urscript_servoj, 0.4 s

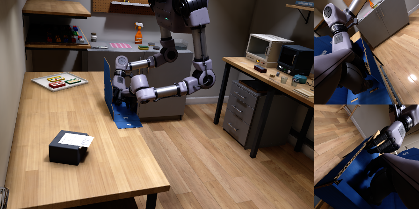R joints -21 -7 100 -143 68 69, 299 -29 839, 33 4 -94, -1 100 4, 56, tips 15 11 125, 24 83 125, 5 82 125, -11 40 66, -27 38 59. L joints -21 7 101 -129 78 86, 248 91 853, 3 -11 -99, -7 99 -11, 14, tips 15 -33 124, 22 -62 126, 5 -62 125, -11 -40 66, -27 -38 60. Torso joints 661. Base. Camera 652 1407 1485, -36 -84 -40, -93 34 11
servoj([-0.3700, -0.1177, 1.7400, -2.4918, 1.1794, 1.1964]) # right
rq_move(105) # right
set_thumb([0.015, 0.011, 0.125]) # right
set_index([0.024, 0.083, 0.125]) # right
set_middle([0.005, 0.082, 0.125]) # right
set_ring([-0.011, 0.040, 0.066]) # right
set_little([-0.027, 0.038, 0.059]) # right
servoj([-0.3688, 0.1273, 1.7709, -2.2483, 1.3694, 1.5071]) # left
rq_move(218) # left
set_thumb([0.015, -0.033, 0.124]) # left
set_index([0.022, -0.062, 0.126]) # left
set_middle([0.005, -0.062, 0.125]) # left
set_ring([-0.011, -0.040, 0.066]) # left
set_little([-0.027, -0.038, 0.060]) # left
set_torso([0.661])
set_base([0.000, 0.000, 0.0000])

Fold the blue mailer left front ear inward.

servoj([-0.3610, -0.1077, 1.6915, -2.4641, 1.1534, 1.1677]) # right
rq_move(107) # right
set_thumb([0.019, 0.012, 0.125]) # right
set_index([0.024, 0.083, 0.126]) # right
servoj([-0.3719, 0.1355, 1.7251, -2.1394, 1.2313, 1.3567]) # left
rq_move(219) # left
set_middle([0.005, -0.060, 0.125]) # left
set_torso([0.659])
